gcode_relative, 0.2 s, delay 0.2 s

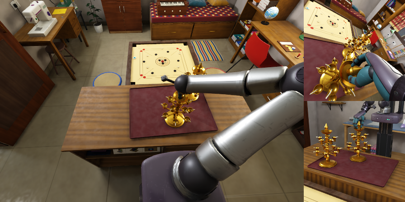R 488 -78 1087, -1 0 -100, 82 -57 -1, 29, tips 16 25 124, 23 69 125, 7 69 125, -10 40 66, -21 39 59. Base. Head -6 54. Camera 14 146 1718, 58 -6 -81, -10 -100 0

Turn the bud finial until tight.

G91 G1 X0.5 Y0.2 Z-0.2 A0.0 B0.0 C0.0 S26.4
M100 (index) 0.5 1.2 0.1
M100 (middle) -0.1 0.3 0.1
